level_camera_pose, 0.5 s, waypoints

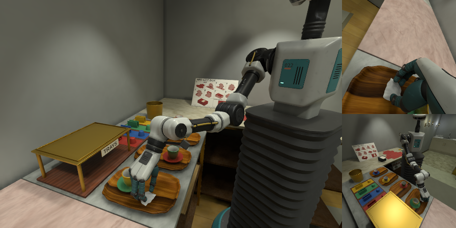R -72 414 409, 0 100 0, -57 0 -82, 25, tips 15 27 124, 24 66 125, 6 66 125, -10 40 66, -22 40 59. Base. Camera 445, 1 32 95, 100 -2 0
R482603352500600500443500418025t500500500i500500500m500500500r500500500l500500500 B500500500

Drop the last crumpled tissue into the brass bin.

R482607352500600500443500418022t500503500i500498500m500498500
